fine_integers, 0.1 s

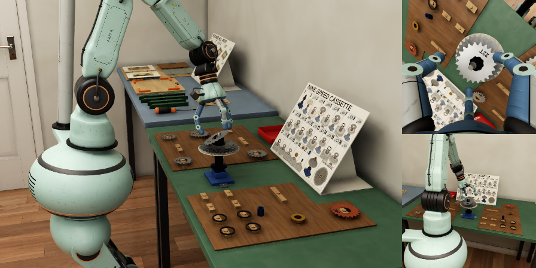R 353 -143 183, 3 -38 -92, 7 92 -38, 100, tips 0 -58 147, 50 29 147, -50 29 147. Base. Camera -362 -1550 718, 40 86 -33, 91 -42 -1
35338,-14300,18275,908,30395,-6048,9965,0,-5775,14693,4978,2874,14701,-5045,2913,14687,0,0,0

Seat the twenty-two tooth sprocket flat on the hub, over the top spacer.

35426,-14690,19275,917,30398,-6060,10055,0,-5820,14690,5043,2925,14692,-5031,2948,14680,-3,0,0
